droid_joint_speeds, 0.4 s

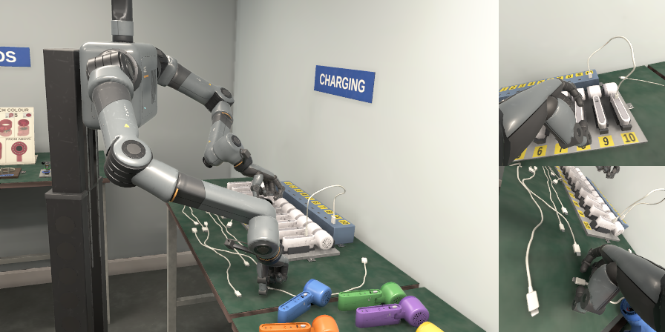R joints 17 51 -34 76 93 -52 -70, 510 -329 1, -1 0 -100, 41 91 0, 16, tips 17 24 107, 26 69 109, 6 44 75, -13 40 66. L joints 57 36 -95 108 10 -78 147, 516 -24 140, 22 -36 -91, -84 -55 1, 15, tips 17 -24 107, 26 -68 109, 6 -44 75, -13 -40 66. Torso joints 794. Base. Camera 438 -1431 627, 1 97 -25, 100 1 5

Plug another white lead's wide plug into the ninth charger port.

[0.01, -0.03, 0.00, -0.06, 0.00, 0.00, -0.04, 0.85, 0.001, 0.005, 0.000, -0.001, -0.006, -0.001, 0.000, -0.001, -0.003, 0.000, 0.000, 0.000, 0.00, 0.00, 0.00, 0.00, 0.00, 0.00, 0.00, 0.84, 0.000, 0.000, 0.000, 0.000, 0.000, 0.000, 0.000, 0.000, 0.000, 0.000, 0.000, 0.000, 0.000, 0.000, 0.000, 0.000]
